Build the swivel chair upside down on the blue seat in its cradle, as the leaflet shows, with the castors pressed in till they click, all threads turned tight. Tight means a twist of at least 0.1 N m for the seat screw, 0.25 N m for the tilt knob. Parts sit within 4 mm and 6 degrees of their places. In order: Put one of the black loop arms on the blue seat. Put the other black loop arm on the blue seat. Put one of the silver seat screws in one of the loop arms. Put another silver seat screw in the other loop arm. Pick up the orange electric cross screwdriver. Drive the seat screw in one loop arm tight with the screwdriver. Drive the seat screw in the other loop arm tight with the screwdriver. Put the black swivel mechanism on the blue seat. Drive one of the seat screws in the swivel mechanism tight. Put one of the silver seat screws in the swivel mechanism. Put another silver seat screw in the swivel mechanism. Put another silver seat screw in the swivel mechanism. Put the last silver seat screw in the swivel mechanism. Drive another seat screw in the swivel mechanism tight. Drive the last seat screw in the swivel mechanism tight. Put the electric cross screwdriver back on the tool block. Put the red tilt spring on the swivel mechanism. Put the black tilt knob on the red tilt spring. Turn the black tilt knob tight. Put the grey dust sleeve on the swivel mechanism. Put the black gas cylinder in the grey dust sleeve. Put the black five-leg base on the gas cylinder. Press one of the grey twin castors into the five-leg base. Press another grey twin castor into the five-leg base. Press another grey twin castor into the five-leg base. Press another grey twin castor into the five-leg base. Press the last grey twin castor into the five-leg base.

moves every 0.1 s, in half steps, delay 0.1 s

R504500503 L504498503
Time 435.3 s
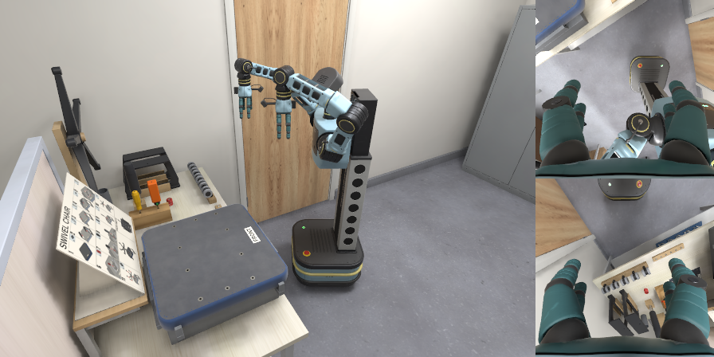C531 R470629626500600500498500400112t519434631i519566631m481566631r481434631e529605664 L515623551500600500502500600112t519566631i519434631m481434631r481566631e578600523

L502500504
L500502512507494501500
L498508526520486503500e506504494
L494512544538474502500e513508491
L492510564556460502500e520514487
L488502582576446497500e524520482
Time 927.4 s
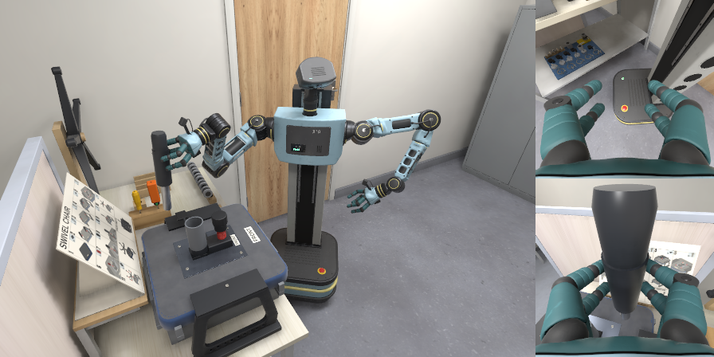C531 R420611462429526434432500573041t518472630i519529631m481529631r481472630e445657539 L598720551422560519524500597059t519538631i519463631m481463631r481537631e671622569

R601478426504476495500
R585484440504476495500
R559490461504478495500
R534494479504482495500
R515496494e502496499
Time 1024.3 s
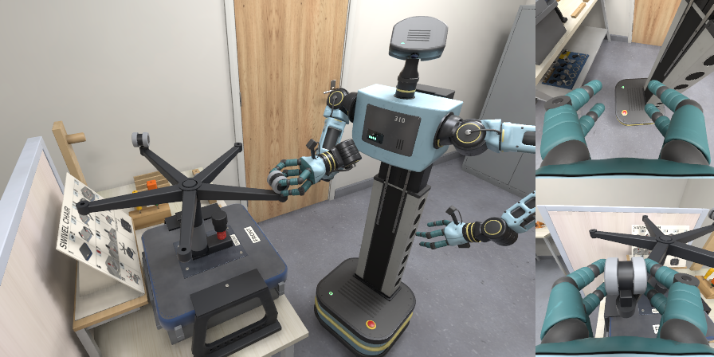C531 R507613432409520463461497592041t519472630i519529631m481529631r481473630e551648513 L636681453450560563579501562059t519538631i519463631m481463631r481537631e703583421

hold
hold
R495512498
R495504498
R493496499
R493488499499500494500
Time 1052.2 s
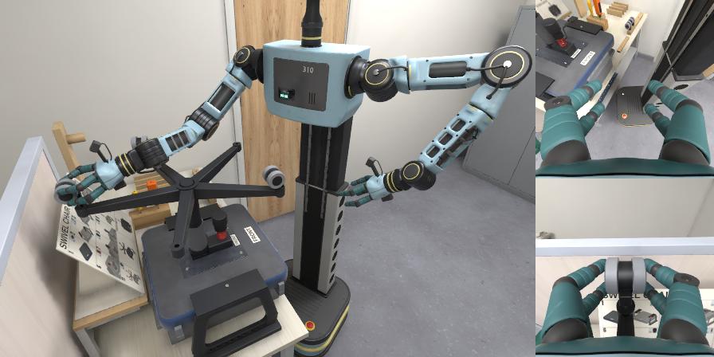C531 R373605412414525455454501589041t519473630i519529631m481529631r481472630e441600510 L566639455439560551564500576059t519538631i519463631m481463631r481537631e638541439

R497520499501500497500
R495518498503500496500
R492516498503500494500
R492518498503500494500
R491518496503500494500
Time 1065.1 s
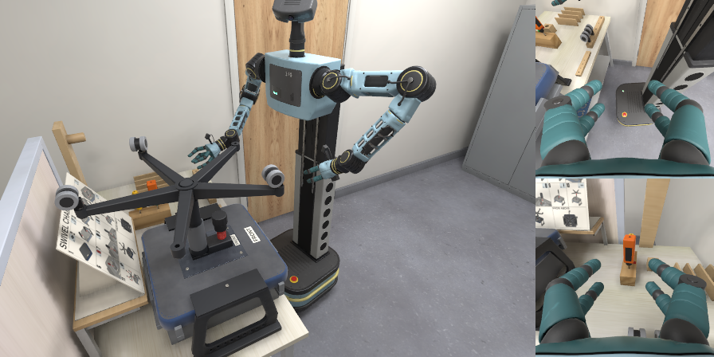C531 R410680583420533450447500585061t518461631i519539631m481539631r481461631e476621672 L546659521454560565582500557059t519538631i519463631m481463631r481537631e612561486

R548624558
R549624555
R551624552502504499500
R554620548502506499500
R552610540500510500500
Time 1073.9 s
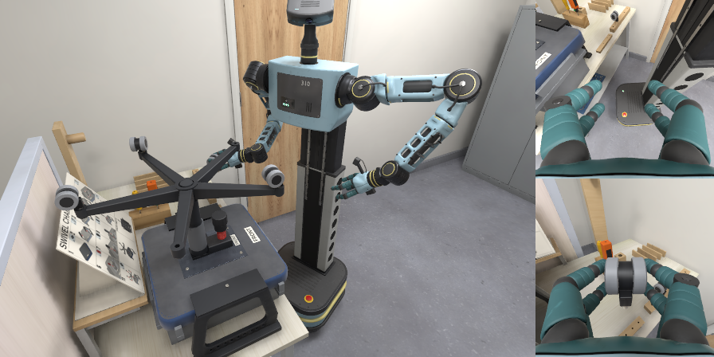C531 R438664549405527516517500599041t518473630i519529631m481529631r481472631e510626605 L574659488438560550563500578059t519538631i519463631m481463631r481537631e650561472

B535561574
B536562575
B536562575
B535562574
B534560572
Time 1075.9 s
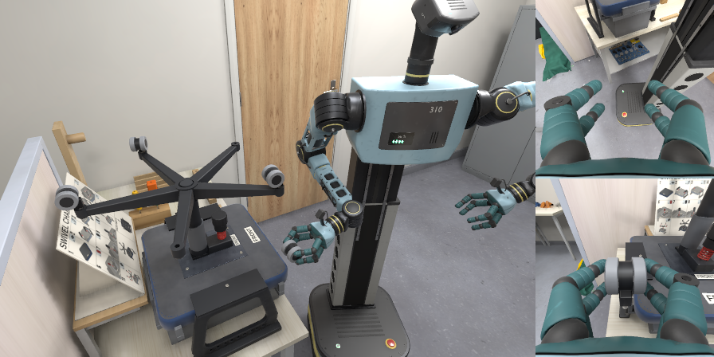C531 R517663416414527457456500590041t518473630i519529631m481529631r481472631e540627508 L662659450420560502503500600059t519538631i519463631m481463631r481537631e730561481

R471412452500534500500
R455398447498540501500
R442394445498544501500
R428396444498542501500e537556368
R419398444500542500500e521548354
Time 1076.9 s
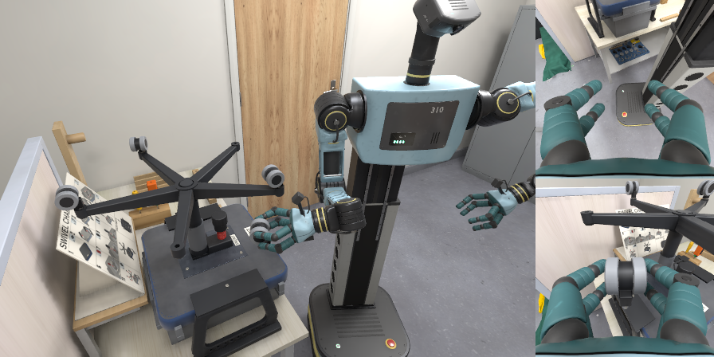C531 R488623395404527510510499599041t518473630i519529631m481529631r481472630e549642458 L663659449420560502503500600059t519538631i519463631m481463631r481537631e730561481

R385424456498534501500e442468361
R381424458500534500500e433454366
R379428459500534500500
R378430460500534500500
R378434460498536501500
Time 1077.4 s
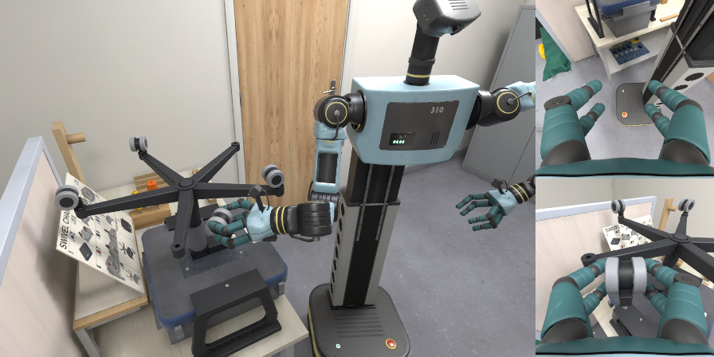C531 R465609386410527534535499594041t518473630i519529631m481529631r481472630e536633430 L663659449420560502503500600059t519538631i519463631m481463631r481537631e730561481

R384440463498538501500
R394450469497540499500
R418464479497536499500
R444476485497530499500e465410444
R469488494498520501500e480438463
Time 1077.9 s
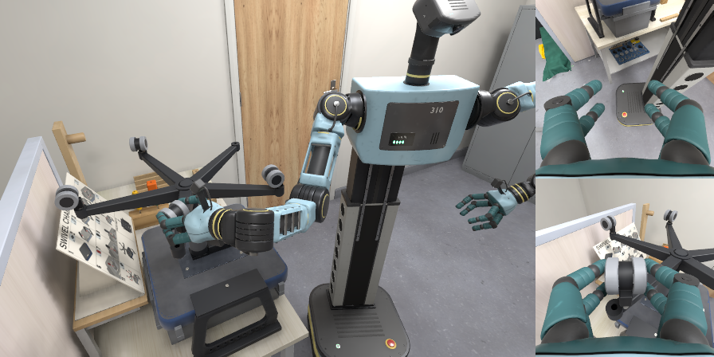C531 R446600380423528557559499580041t518473630i519529631m481529631r481472630e523612411 L662659449420560502503500600059t519538631i519463631m481463631r481537631e730561481

R486494499498514501500
hold
hold
hold
hold
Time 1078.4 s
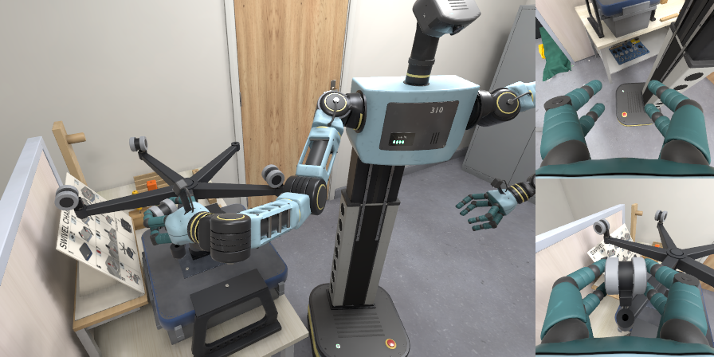C531 R444599380426528562564500577041t518473630i519529631m481529631r481472630e522607408 L662659449420560503503500600059t519538631i519463631m481463631r481537631e730561481

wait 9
R504498503
hold
hold
hold
hold
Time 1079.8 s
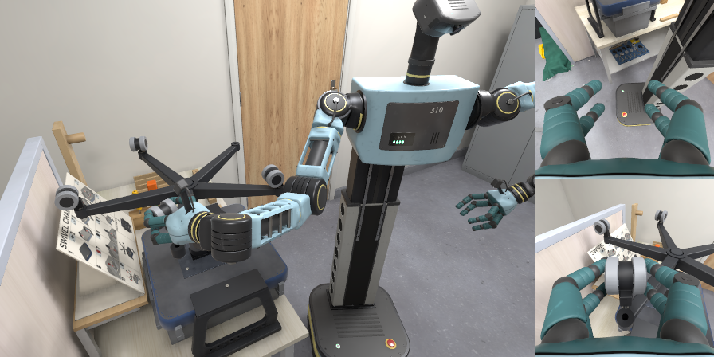C531 R445599380426528562564500577041t518473630i519529631m481529631r481472630e522607408 L662659449420560503503500600059t519538631i519463631m481463631r481537631e730561481

R504504498502500499500
R508510493
R513514491503500501500
R513514491t500525492i500457478
R510514492
R507512496
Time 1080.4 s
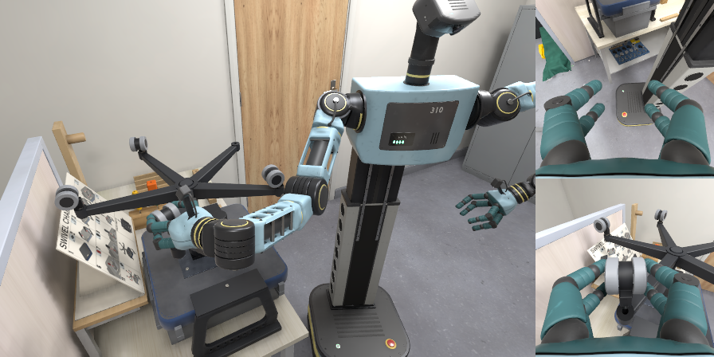C531 R446602378426527562564499577041t518472630i519529631m481529631r481472630e523607408 L662659449420560503503500600059t519538631i519463631m481463631r481537631e730561481

R504512500
R503512501
R501514502
R499514503
R500516504
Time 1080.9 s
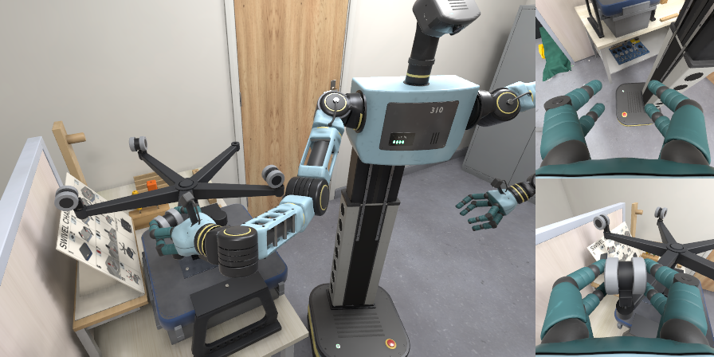C531 R447604377426527562564499577041t518472630i519529631m481529631r481472630e524607408 L662659449420560503503500600059t519538631i519463631m481463631r481537631e730561481

R500518504
R501520502502500499500
R501522497504500500500
R502520495504500500500
R502520492505500502500
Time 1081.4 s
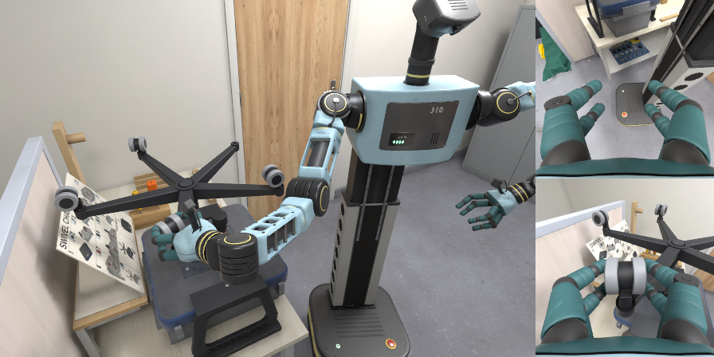C531 R447608377426526562564498577041t518472630i519529631m481529631r481472630e524608408 L662659449420560502503500600059t519538631i519463631m481463631r481537631e730561481

R504518491505500502500
R504518491507500501500
R501518493
R502518495503500501500
hold
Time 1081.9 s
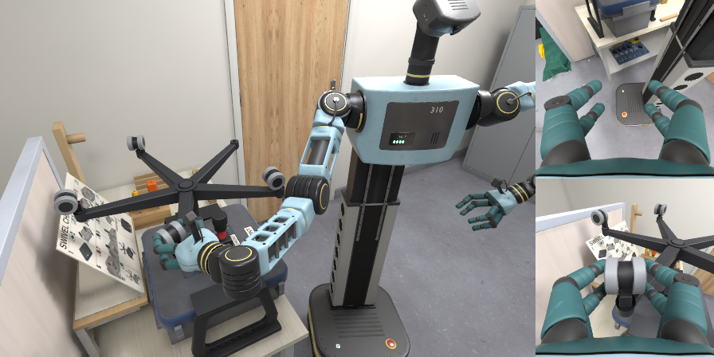C531 R448611375426523564564495576041t518472630i519529631m481529631r481472630e523606407 L663659449420560502503500600059t519538631i519463631m481463631r481537631e730561481

R499514498
hold
hold
hold
hold
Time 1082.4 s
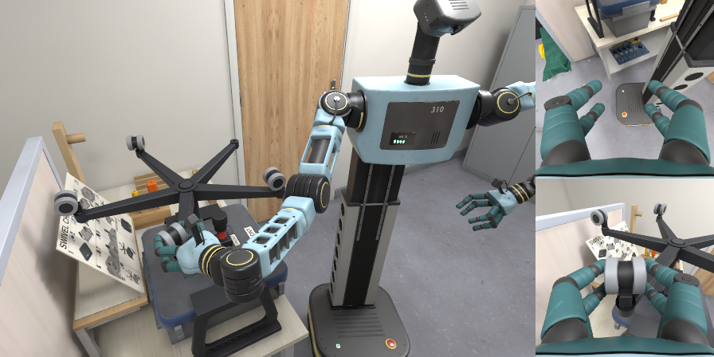C531 R448612375426522564564495576041t518472630i519529631m481529631r481472630e523605407 L663659449420560502503500600059t519538631i519463631m481463631r481537631e730561481

hold
Rt500528489i500458479m500458479r500540480
hold
R496516497
R496518497
R496522497
R496524497
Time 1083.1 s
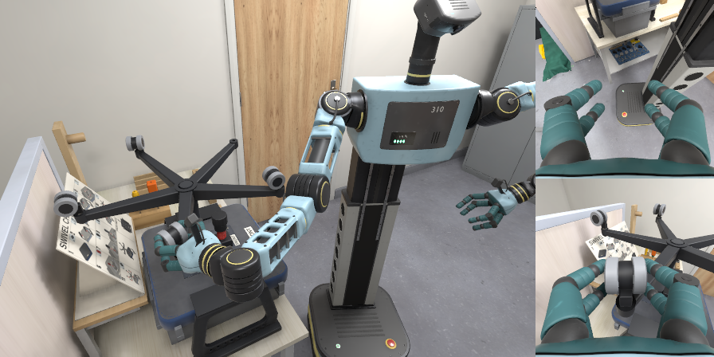C531 R448612375426522564564495576041t519472630i519529631m481529631r481472630e523605407 L663659449420560502503501600059t519538631i519463631m481463631r481537631e730561481

R495524498
R496524500
hold
hold
hold
hold
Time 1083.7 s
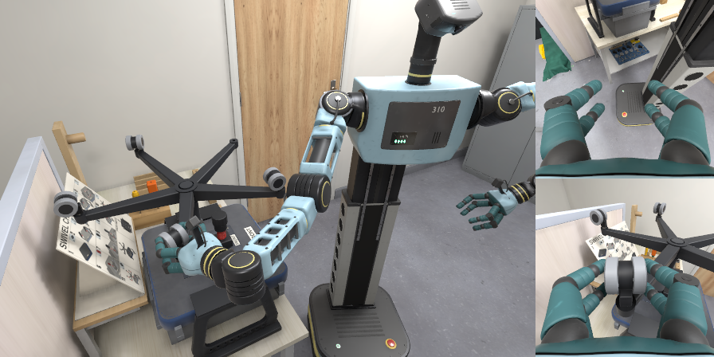C531 R449613375426522564564495577041t519472630i519529631m481529631r481472630e523605407 L663659449420560502503500600059t519538631i519463631m481463631r481537631e730561481

hold
R492522502
hold
R492524502
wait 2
R492514502499500498500
R492506502
R492500502
R493494504497500499500
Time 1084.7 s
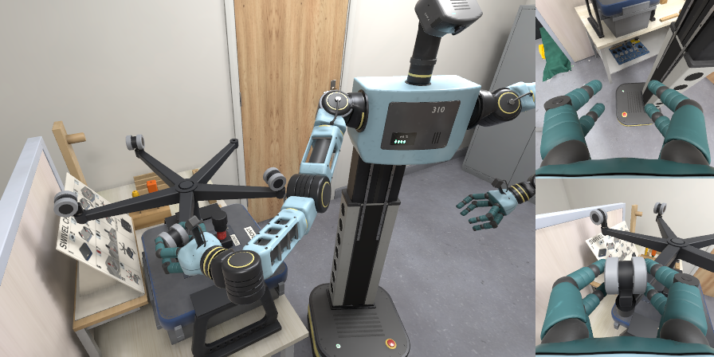C531 R448612375426522564564495576041t519472630i519529631m481529631r481472630e523605407 L663659449420560503503500600059t519538631i519463631m481463631r481537631e730561481

R495488507496500500500
R495482512493500499500
R497478515491500500500
R498476517491500500500
R497478515
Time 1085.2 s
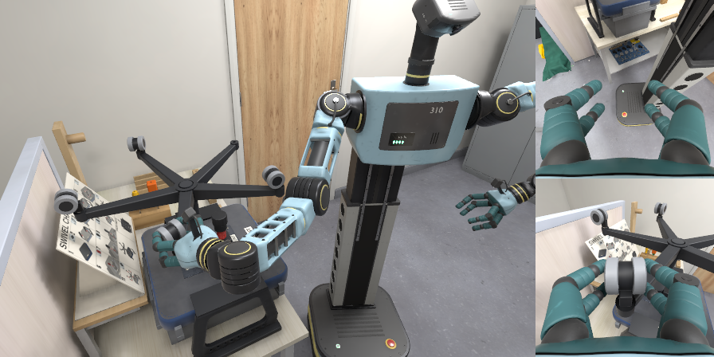C531 R447609377427526563564497576041t518472630i519529631m481529631r481472630e524608408 L662659449420560503503500600059t519538631i519463631m481463631r481537631e730561481

R498480513494498501500
R499480510
R500482509496500500500
hold
R500492504498500501500
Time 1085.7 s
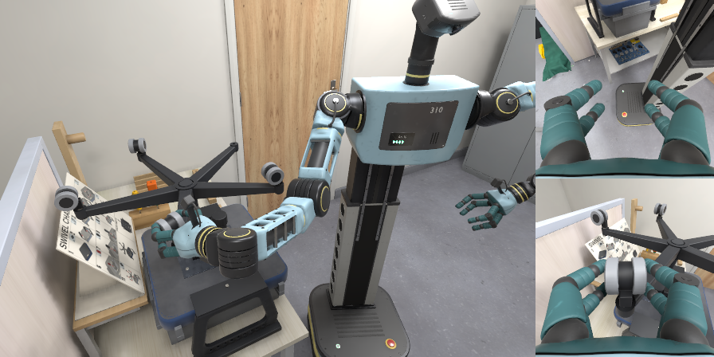C531 R447606379427529562565500576041t518472630i519529631m481529631r481472630e525609409 L662659449420560503503500600059t519538631i519463631m481463631r481537631e730561481

hold
hold
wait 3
R504502498504498503500t500514496i500477493m500477493r500522493
R504510495506498503500t500499500i500499500m500499500r500499500
R503512494t500498500i500502500m500502500r500498500
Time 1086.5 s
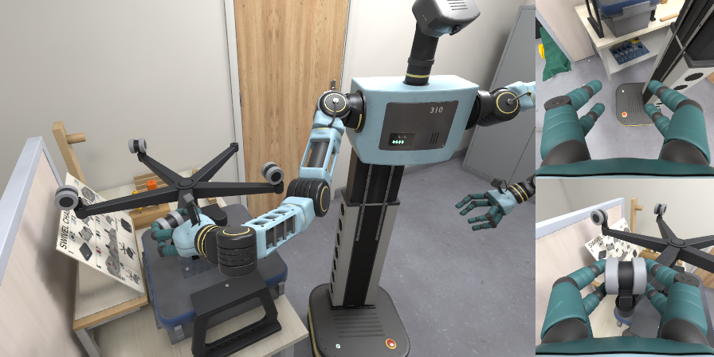C531 R447607378427528562564499577042t518472630i519530631m481530631r481471630e525609409 L662659449420560502503500600059t519538631i519463631m481463631r481537631e730561481

R503512494504500503500t500496500i500504500m500504500r500496500
Rt500491500i500509500m500509500r500491500
Rt500491501i500509500m500509500r500491501
Ri500505500m500506500
Rt500498500m500502500r500497500
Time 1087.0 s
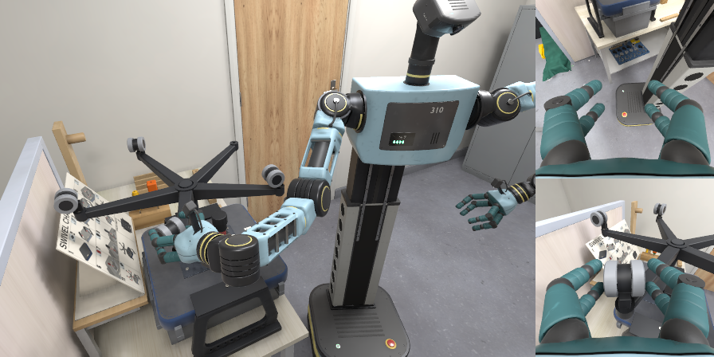C531 R447608377426526562564499577062t518461631i519539631m481539631r481462631e525608408 L662659449420560502503500600059t519538631i519463631m481463631r481537631e730561481

Rr500499500
hold
R499500503
hold
R505494497
R517486486
R532478476
R542472468
R546470468500496500500
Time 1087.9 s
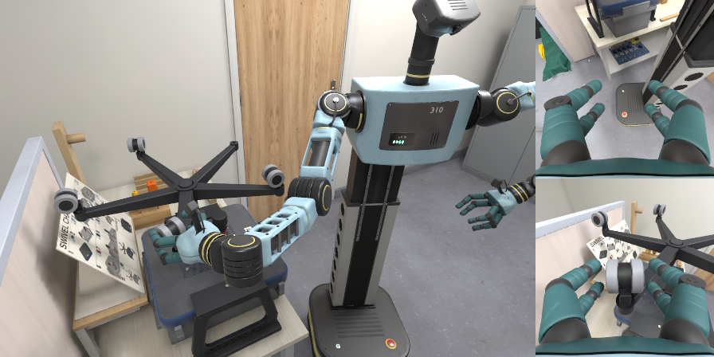C531 R450606374426526562564499577062t518461631i519539631m481539631r481461631e526606406 L662659449420560502503500600059t519538631i519463631m481463631r481537631e730561481

R548470471500488500500
R560470481499476498500e557532503
R581468490499466498500
R601468502499462498500e600570529
R616470512499462498500e611566537
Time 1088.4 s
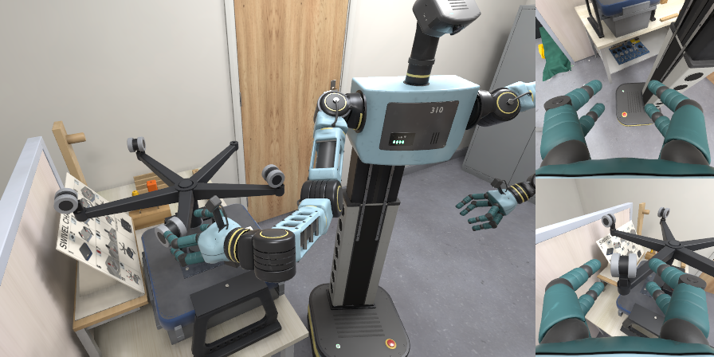C531 R465599368417528548550499587062t518461631i519539631m481539631r481461631e539612408 L662659449420560503503500600059t519538631i519463631m481463631r481537631e730561481

R613474518500466500500
R600478520500472500500
R580484520500478500500
R557490517500486500500
R536494512500492500500
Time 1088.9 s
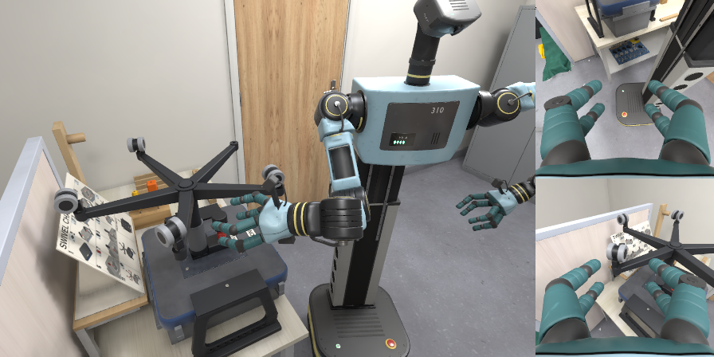C531 R484595371409528531532499595062t518461631i519539631m481539631r481461631e556621415 L663659449420560503503500600059t519538631i519463631m481463631r481537631e730561481

hold
hold
hold
hold
hold
hold
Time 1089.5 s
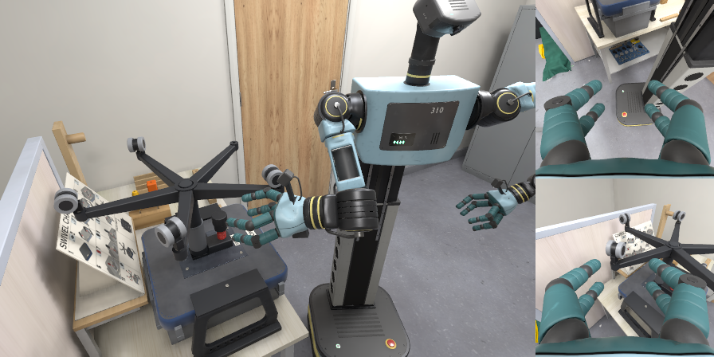C531 R487595372408528529530499595062t518461631i519539631m481539631r481461631e557622416 L663659449420560502503500600059t519538631i519463631m481463631r481537631e730561481

R496500502
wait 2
R496500502 B499500501
B496499501
B490498502
B484496502
B479494503
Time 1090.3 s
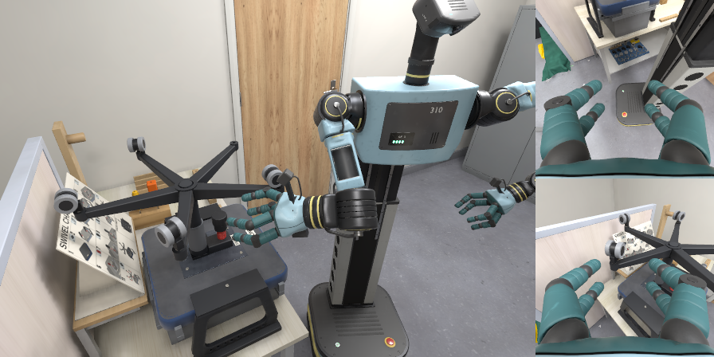C531 R487595375408528528529499596062t518461631i519539631m481539631r481461631e556622420 L662659454420560502503500600059t519538631i519463631m481463631r481537631e729561486

B474492503
B469490504
B464489505
B459488505
B455487506
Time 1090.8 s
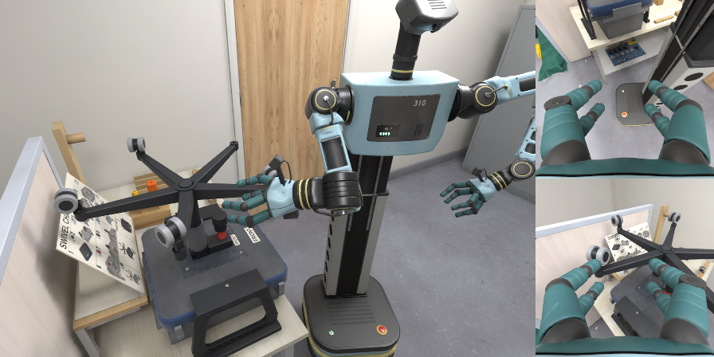C531 R482595390408528527528499596062t518461631i519539631m481539631r481461631e551622436 L656659471420560501501500600059t519538631i519463631m481463631r481537631e723561505

B451485506
B447484507
B443483507
B440482508
B438481508
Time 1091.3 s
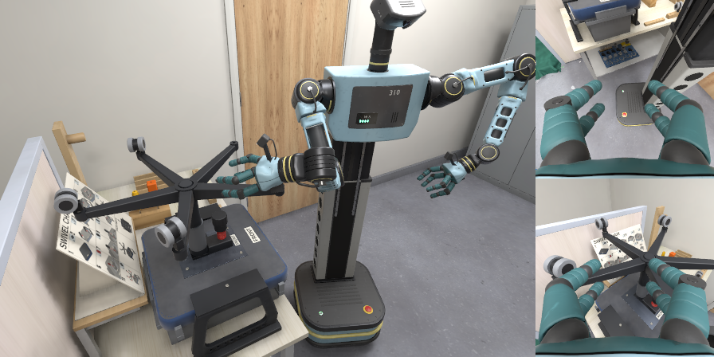C531 R474595419407528524525499597062t518461631i519539631m481539631r481461631e543622464 L645659505420560499498500600059t519538631i519463631m481463631r481537631e712561536

B435480509
R496500502 B433479509
B431479509
B430479509
B428479509
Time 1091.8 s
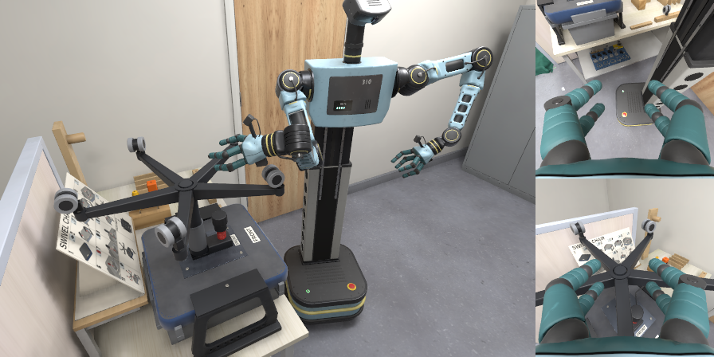C531 R463595450406528521522499598062t518461631i519539631m481539631r481461631e531622497 L632659542420560496495500600059t519538631i519463631m481463631r481537631e698561575

B428478509
B428478510
B428478510
B428478509
B430479509
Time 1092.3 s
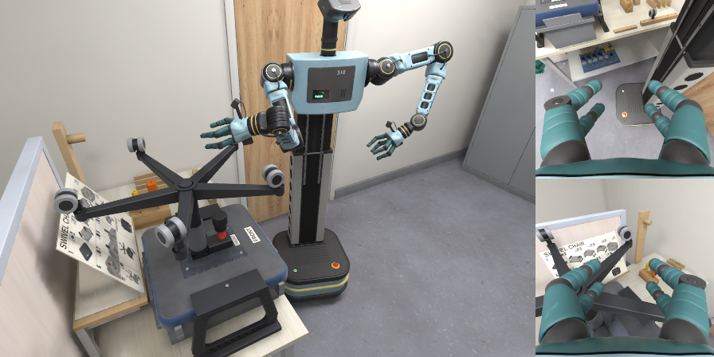C531 R451595484406528518518499598062t518461631i519539631m481539631r481461631e517622533 L616659581420560493492500600059t519538631i519463631m481463631r481537631e681561617

B432479509
B433480509
B435480508
B438481508
B441482508
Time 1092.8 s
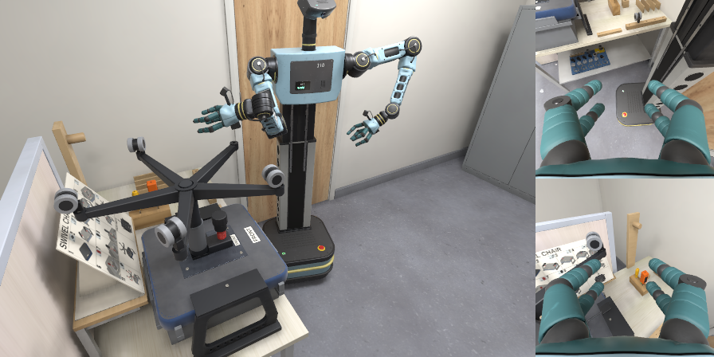C531 R440595511405528515515499599062t518461631i519539631m481539631r481461631e503622565 L603659613421560491489500599059t519538631i519463631m481463631r481537631e664561654

B444484507
B448485507
B452485506
B456486506
B461488505
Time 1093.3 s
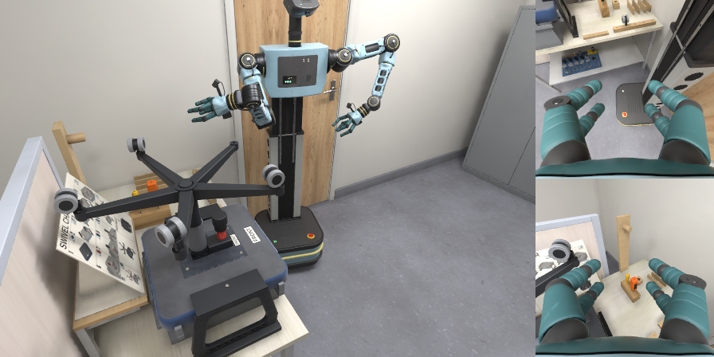C531 R430595533405528513513499599062t518461631i519539631m481539631r481461631e492622589 L590659640421560489486500599059t519538631i519463631m481463631r481537631e651561682

B466490505
B470491504
B475493503
B480495502
B486496502
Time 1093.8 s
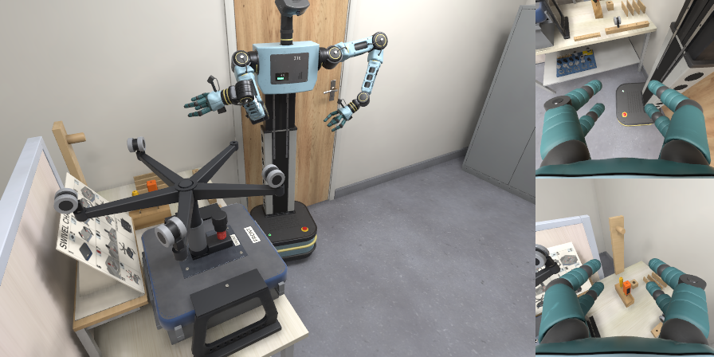C531 R424595547405528511511499599062t518461631i519539631m481539631r481461631e485622602 L582659655421560488485500599059t519538631i519463631m481463631r481537631e643561698

B491497501
hold
hold
hold
hold
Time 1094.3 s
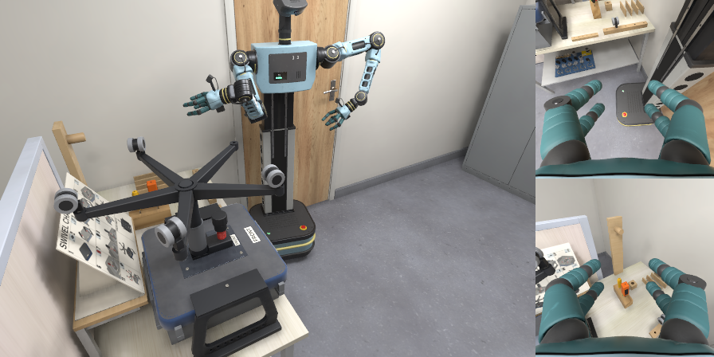C531 R424595547405528511511499599062t518461631i519539631m481539631r481461631e484622604 L582659656421560488485500599059t519538631i519463631m481463631r481537631e642561700

hold
hold
hold
hold
hold
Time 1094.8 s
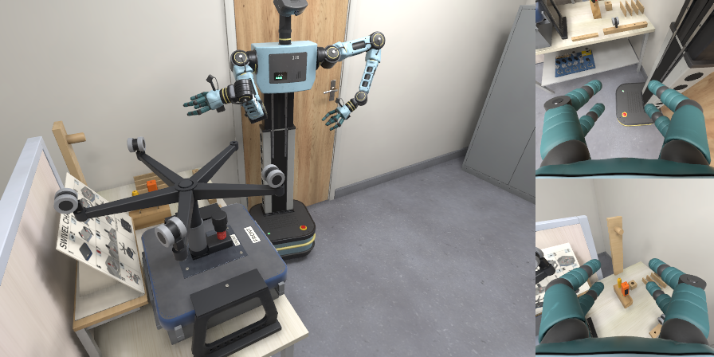C531 R424595548405528511511499599062t518461631i519539631m481539631r481461631e484622604 L582659656421560488485500599059t519538631i519463631m481463631r481537631e642561700

R500518512500498500500
R501538527501496502500
R505566543499494503500
R507588555499492503500e494564590
R509606566500490504500e464576609
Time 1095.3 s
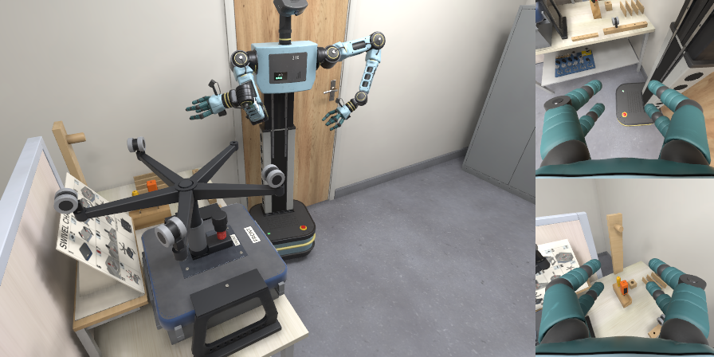C531 R425604553404527508508500600062t518461631i519539631m481539631r481461631e485629613 L582659656421560488485500599059t519538631i519463631m481463631r481537631e642561700

R511618574500488504500e449574624
R510626577500488504500e457562633
R509628579502488504500
R509628579502488504500e479530637
R509628579499488503500e459520630
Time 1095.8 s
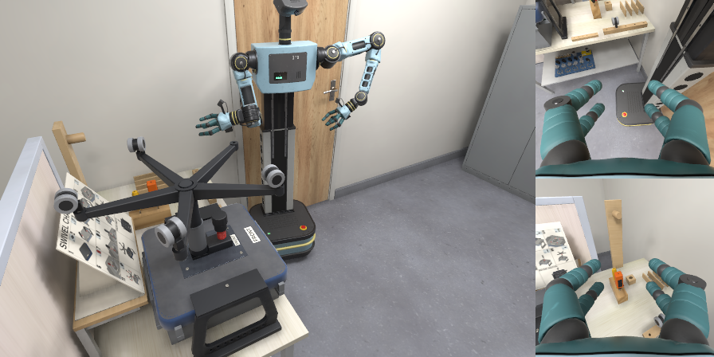C531 R428631569403523498497499600062t518461631i519539631m481539631r481461631e478641641 L582659656421560488485500599059t519538631i519463631m481463631r481537631e642561700

R508628578499488503500e454510623
R504628578501488502500e459498616
R502628579501486502500e470490608
R502628579500486500500e476484598
R502628579500486500500e476482586
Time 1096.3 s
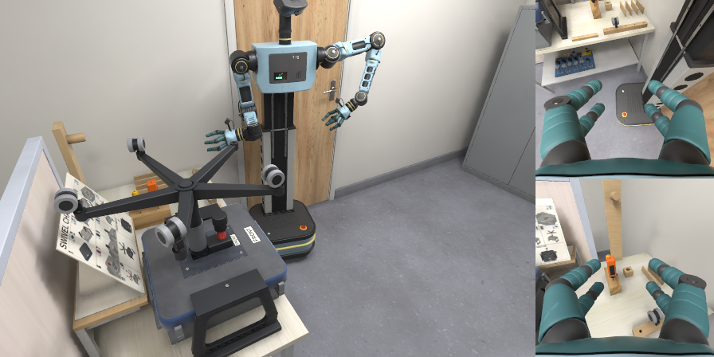C531 R429655583403520489488500599062t518461631i519539631m481539631r481461631e470641665 L582659657421560488485500599059t519538631i519463631m481463631r481537631e642561700

R499628578500486500500
R497630577502486499500
R494630576501486497500
R491630576501486497500
R488628573500484496500
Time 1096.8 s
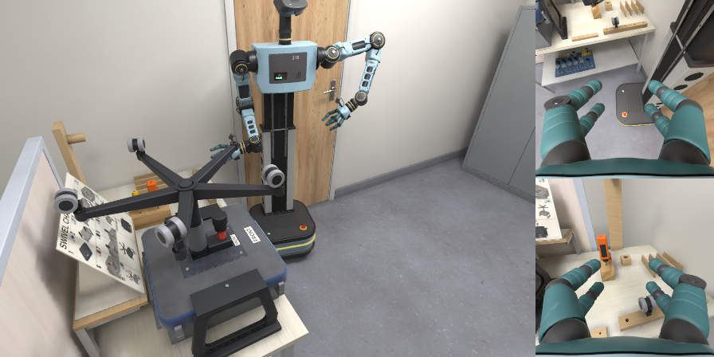C531 R429681599404520479478500598062t518461631i519539631m481539631r481461631e465637677 L582659657421560488485500599059t519538631i519463631m481463631r481537631e642561700

R483628573502484495500
R479630571502482492500
R474630569504482491500
R468626563503482489500
R463612552505482488500
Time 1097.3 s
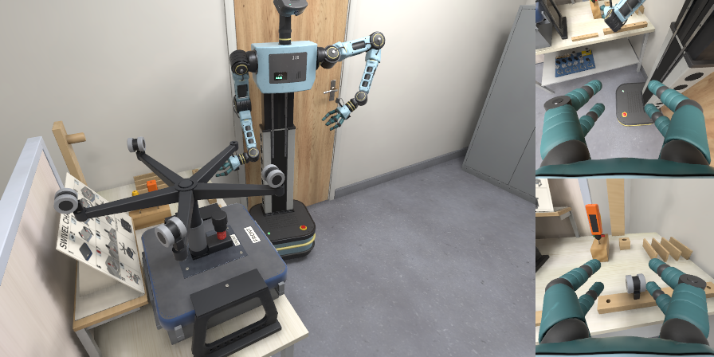C531 R425708612408523467466500594062t518461631i519539631m481539631r481461631e461637677 L582659657421560487485500599059t519538631i519463631m481463631r481537631e642561700

R460596540505482488500
R463570525505484488500
R469546510504486491500
R479524503
R488512500502496495500
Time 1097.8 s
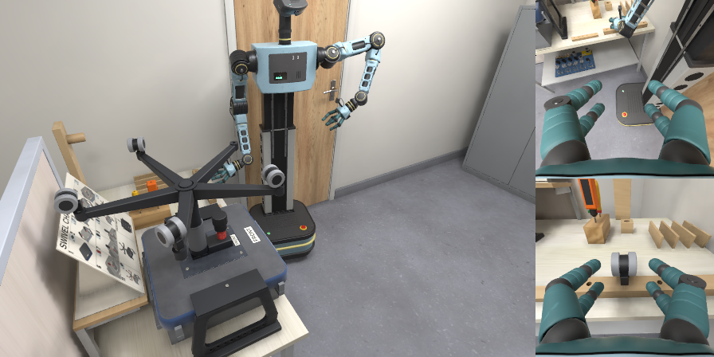C531 R418722617414529457455500590062t518461631i519539631m481539631r481461631e456638674 L582659657421560488485500599059t519538631i519463631m481463631r481537631e642561700

hold
hold
hold
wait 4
R499502498
hold
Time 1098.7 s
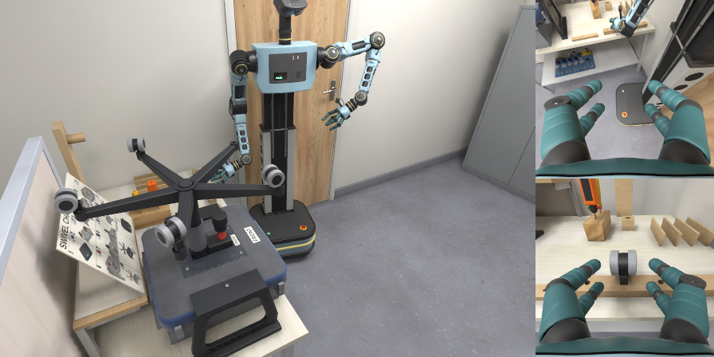C531 R418723617415530457455500589062t518461631i519539631m481539631r481461631e456638674 L582659657421560488485500599059t519538631i519463631m481463631r481537631e642561700

hold
hold
R489508492
R482516487500502500500
R474522482
R470522482
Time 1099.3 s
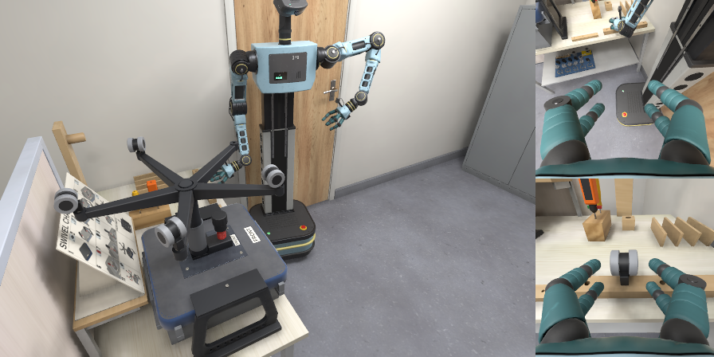C531 R416724616415530457455500590062t518461631i519539631m481539631r481461631e456639670 L582659657421560487485500599059t519538631i519463631m481463631r481537631e642561700

R468518483
R468516483502502499500
R469512485
R472510486
R474508487500500500500
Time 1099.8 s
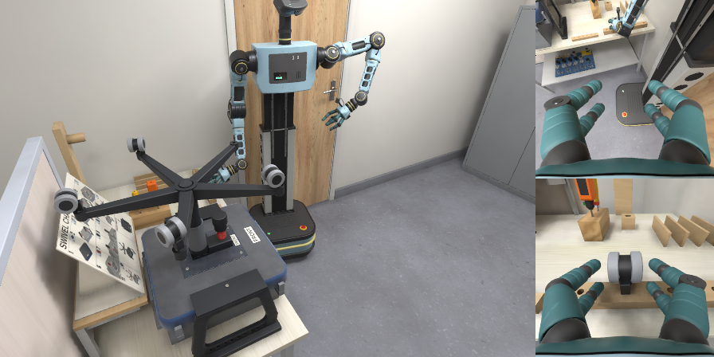C531 R410728613414530458456500590062t518461631i519539631m481539631r481461631e454641664 L582659657421560488485500599059t519538631i519463631m481463631r481537631e642561700

R479506491
R485504494
R491502496
hold
hold
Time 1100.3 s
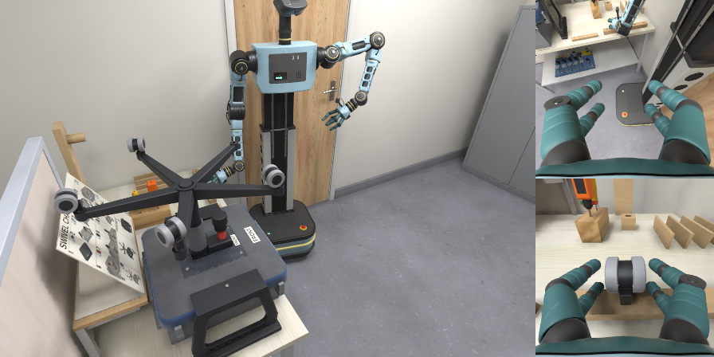C531 R407729611414530458456500590062t518461631i519539631m481539631r481461631e453641662 L582659657421560488485500599059t519538631i519463631m481463631r481537631e642561700

hold
Rt500506500i500494500m500494500r500506500
Rt500512500i500488500m500488500r500512500
Rt500512500i500488500m500488500r500512500
Rt500502500i500496500m500496500r500504500
Rt500511497i500482495m500481495r500518495
